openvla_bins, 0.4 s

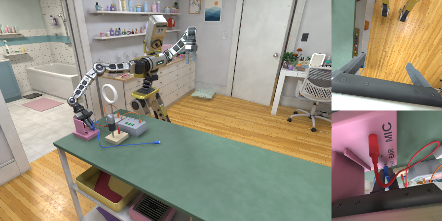R -480 108 1284, 61 79 -3, 51 -37 78, 11. L 190 -377 1494, 2 91 42, 49 -37 79, 110. Base. Camera 1485, -2 -91 -42

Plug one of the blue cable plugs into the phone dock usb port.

128 131 129 128 128 128 0 128 128 128 128 128 128 255 128 128 128
